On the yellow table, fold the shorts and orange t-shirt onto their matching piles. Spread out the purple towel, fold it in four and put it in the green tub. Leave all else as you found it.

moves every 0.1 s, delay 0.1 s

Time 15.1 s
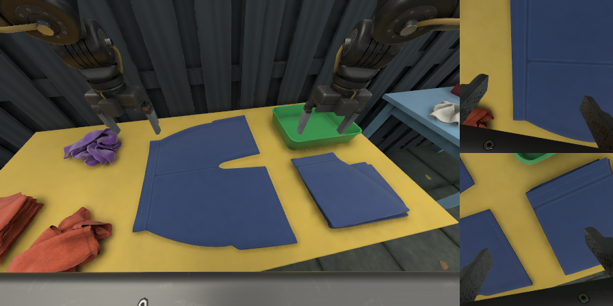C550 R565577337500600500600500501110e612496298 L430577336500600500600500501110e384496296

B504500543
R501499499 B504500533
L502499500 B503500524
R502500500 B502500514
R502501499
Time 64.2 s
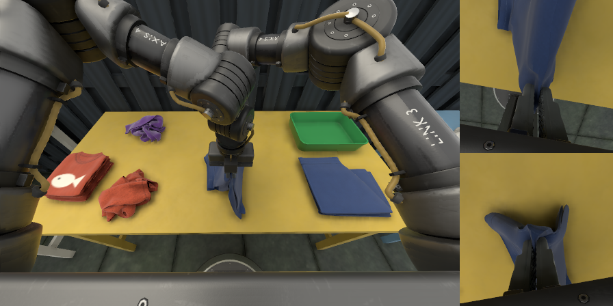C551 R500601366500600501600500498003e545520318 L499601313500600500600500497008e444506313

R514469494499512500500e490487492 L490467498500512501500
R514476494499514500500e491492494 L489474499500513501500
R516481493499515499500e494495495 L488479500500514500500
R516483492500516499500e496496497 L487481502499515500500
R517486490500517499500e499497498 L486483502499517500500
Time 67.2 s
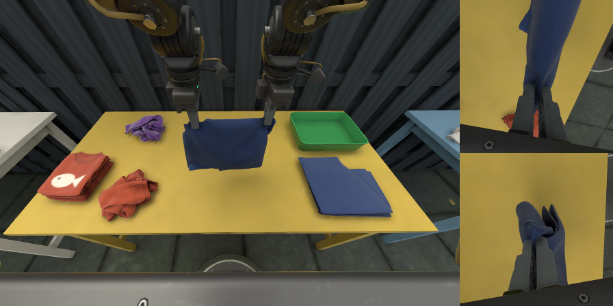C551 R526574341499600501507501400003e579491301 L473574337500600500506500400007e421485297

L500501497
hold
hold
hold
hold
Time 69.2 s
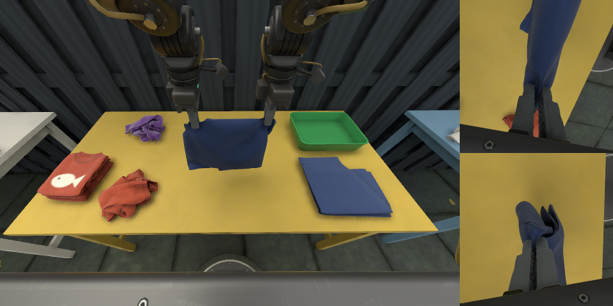C551 R526574341499600500507500400003e580491301 L473574337500600500506500400007e421485297

hold
hold
hold
hold
B500500499
B500500495
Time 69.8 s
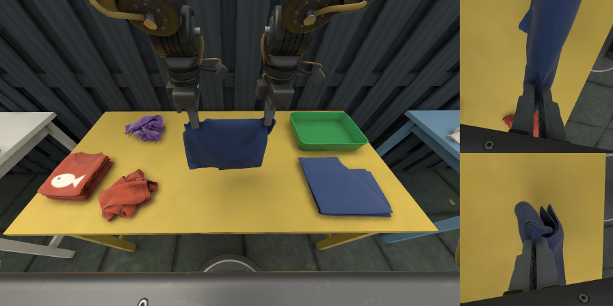C551 R526574341499600500507500400003e580491301 L473574337500600500506500400007e421485297

B500500489
B500500483
R501501497500501500500 B500500477
R502501497 L502501497500501501500 B500500471
B500500465
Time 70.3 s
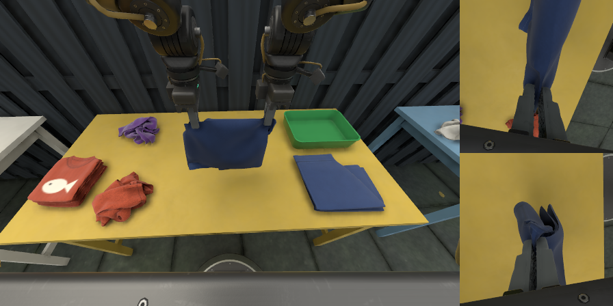C551 R526574341499600500507500400003e580491302 L473574338500600500506500400007e422485297

L502501498 B500500460
L502501500500500500500 B500500455
L501501501 B500500450
B500500444
R502501502 B500500440
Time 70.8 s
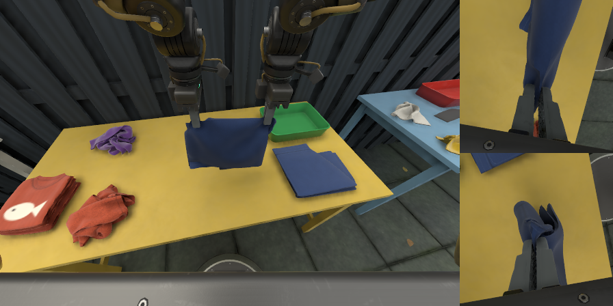C550 R526574344500600501507501400003e579491306 L474573340500600500506500400007e423486302

L501501503 B500500435
B500500433
B500500427
B500500425
R501498497 B500500422
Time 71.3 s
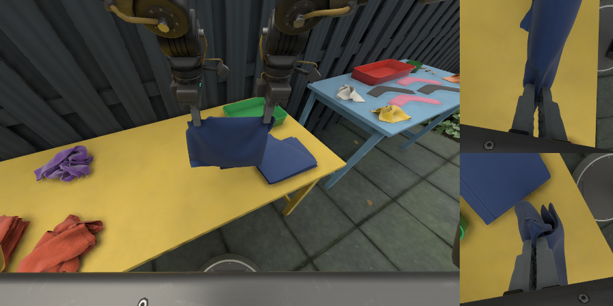C550 R526574347499600500506500400003e577492310 L474574344500600500506500400007e424487305

B500500420
B500500417
L500500500 B500500416
B500500416
B500500414
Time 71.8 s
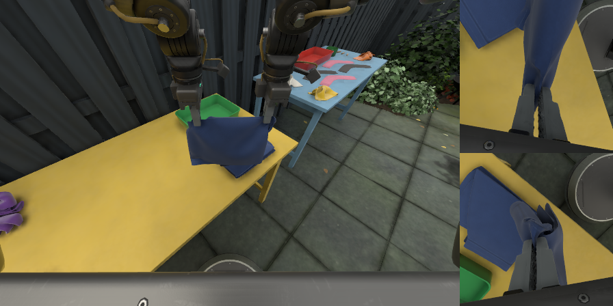C550 R526574347499600500506500400003e577492310 L474574344500600500506500400007e424487306

B500500413
B500500412
B499501409
B499501413
B500501417
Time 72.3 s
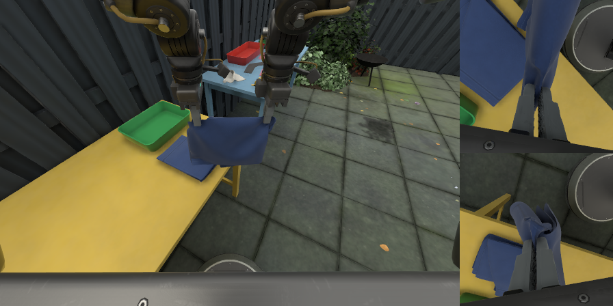C550 R526574347499600500506500400003e577492310 L474574344500600500506500400007e424487305

B501501420
B502501421
B502501425
B501501425
B500501428
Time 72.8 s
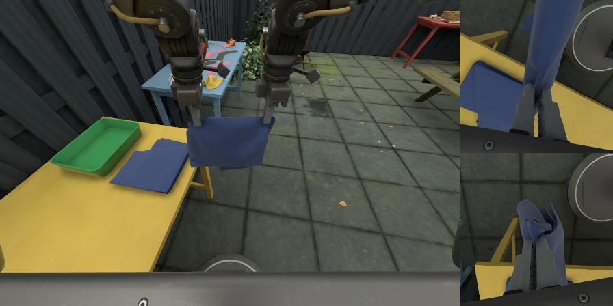C550 R526574347499600500507500400003e577492310 L474574344500600500506500400007e425487306

B500501432
B500501438
L498499499 B500501442
B500501446
B500501452
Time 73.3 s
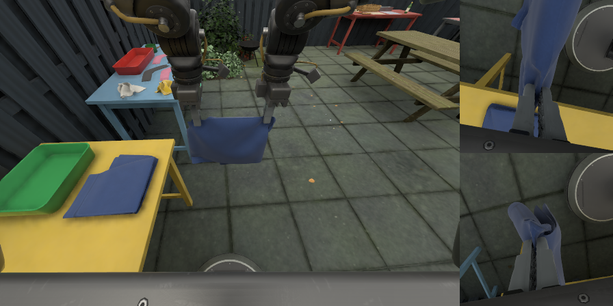C550 R526574347499600500506500400003e577492310 L474574344500600500506500400007e424487306

B500501457
R499499499 B500501462
L499499499 B501501467
B501501473
L498500500 B500501479
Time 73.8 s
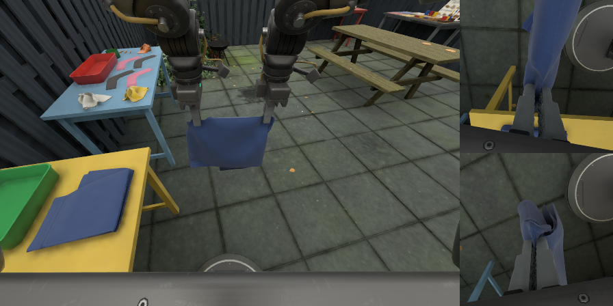C550 R526574347499600500506500400003e577492310 L474574344500600500506500400006e424487306

B500501485
R499499499 L499499499 B501501492
hold
hold
hold
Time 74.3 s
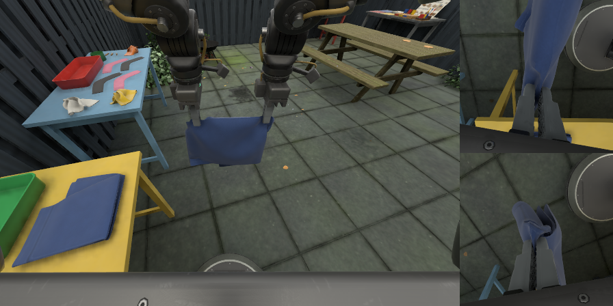C550 R526574347499600500507500400003e576492310 L474574344500600500506500400006e424487306

hold
hold
B500500500
hold
hold
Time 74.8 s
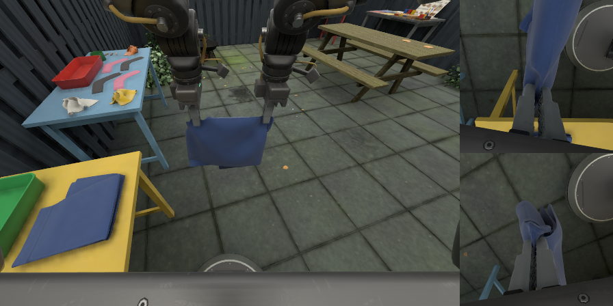C550 R526574347499600500506500400003e577492310 L474574344500600500506500400006e424487306

hold
hold
hold
hold
hold
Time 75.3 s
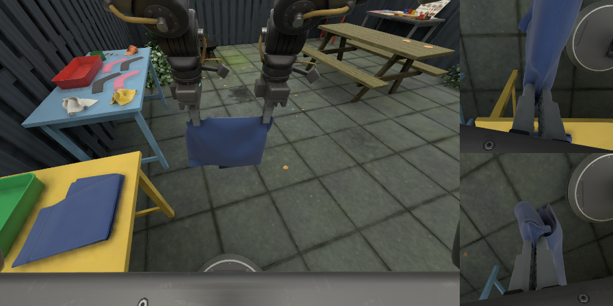C550 R526574347499600500506500400003e577492310 L474574344500600500506500400006e424487306

hold
hold
hold
hold
hold
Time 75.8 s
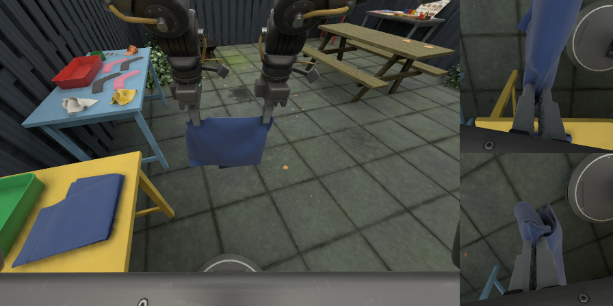C550 R526574347499600500506500400003e577492310 L474574344500600500506500400006e424487306

hold
hold
hold
hold
hold
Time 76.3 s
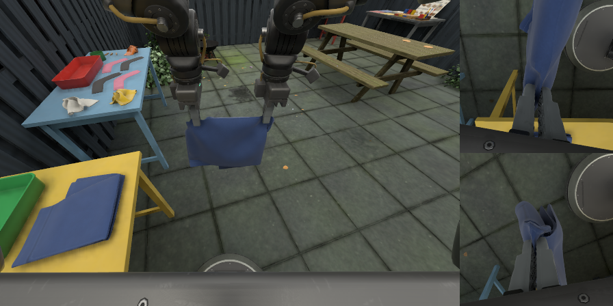C550 R526574347499600500506500400003e577492310 L474574344500600500506500400006e424487306

hold
hold
hold
hold
hold
hold
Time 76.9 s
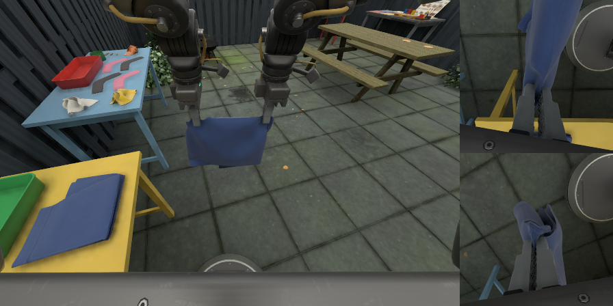C550 R526574347499600500506500400003e577492310 L474574344500600500506500400006e424487306

hold
hold
hold
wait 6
L499498501
hold
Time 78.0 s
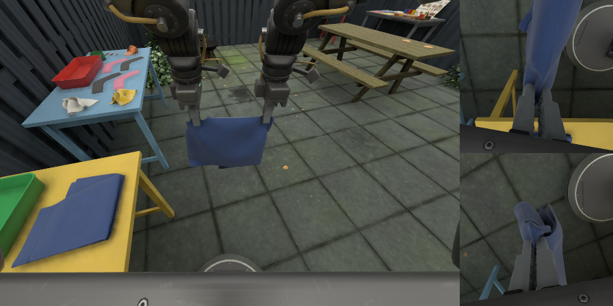C550 R526574347499600500506500400003e577492310 L474574344500600500506500400006e424487306

hold
hold
L500500500
B501500500
B506500500
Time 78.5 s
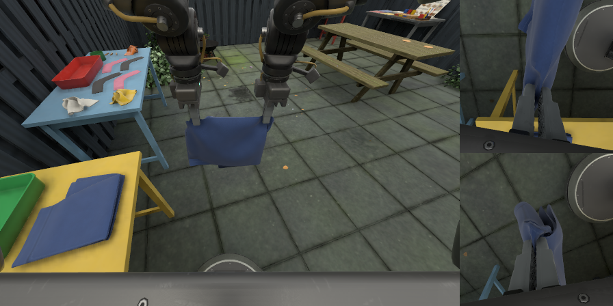C550 R526574347499600500506500400003e577492310 L473573344500600500506500400006e424487306

B515500500
B524500498
B533500496
B542500495
B549499496
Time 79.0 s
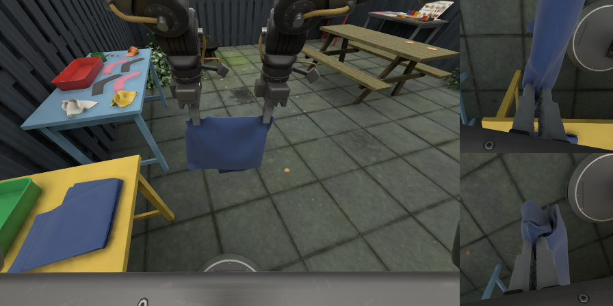C549 R526574347499600501506501400003e577492311 L473573344500600500506500400006e424487307

B556499497
B561499499
B565500500
B568500500
B569499499
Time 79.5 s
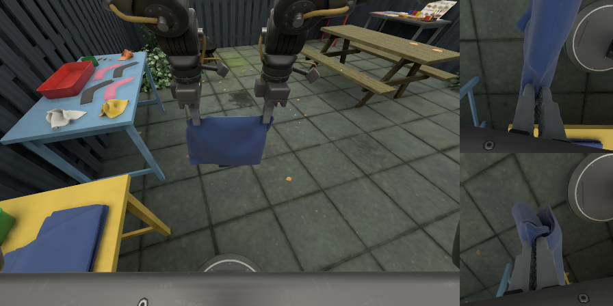C549 R526574347499600500506501400003e577492311 L473573344500600500506500400006e424487306

B571499498
L501499500 B568500501
B566500502
B562500500
B558500499
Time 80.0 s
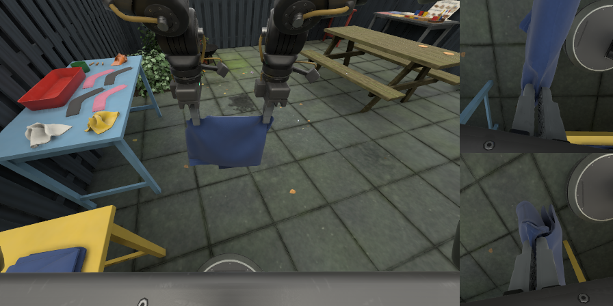C550 R526574347499600500506500400003e576492310 L473574344500600500506500400006e424487305

B551500500
B543500500
B536500500
B526500500
B518500500
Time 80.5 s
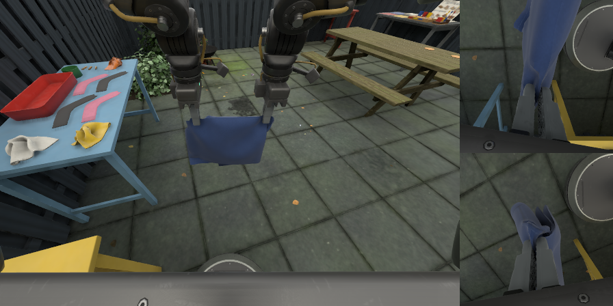C550 R526574347499600500506500400003e577492309 L473574344500600500506500400006e424487305

hold
B502500503
B500500508
B501500515
B501500522
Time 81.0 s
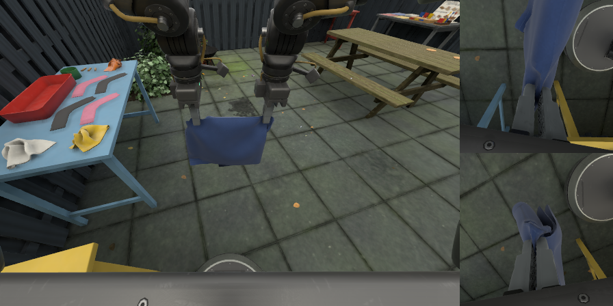C549 R526574347499600500506500400003e576492310 L473573344500600500506500400006e424487306

R498500502 B501500527
L498500500 B502500533
R499499499 B502500538
B502500543
B503500548
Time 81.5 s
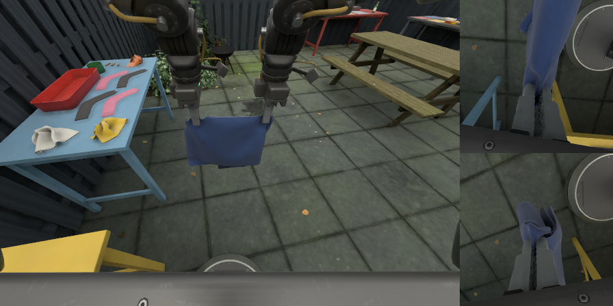C550 R526574347499600500506500400003e576492310 L473574344500600500506500400006e424487305

B503500554
R499500500 B503500558
L498499500 B504500562
B504500567
R499499499500499500500 B504500570
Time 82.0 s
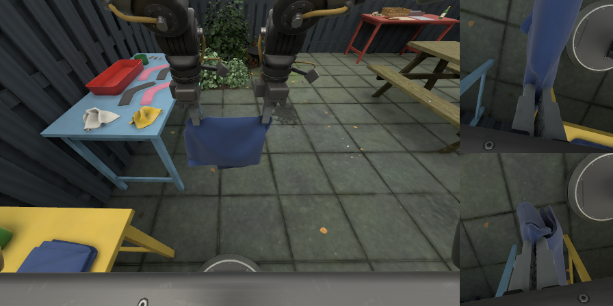C550 R525574347499600500506500400003e576492310 L473573344500600500506500400006e424487305

L499500499500499500500 B504500574
B504500577
B504500580
B505500583
B505500583
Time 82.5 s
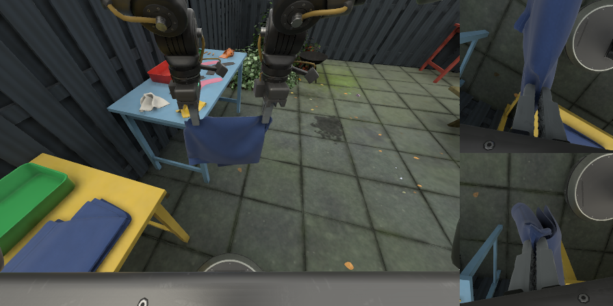C550 R525574347499600500507500400003e576492310 L473574344500600500506500400006e423487305

R500499500 B505500585
B505500585
B505500586
B505500587
B505500588
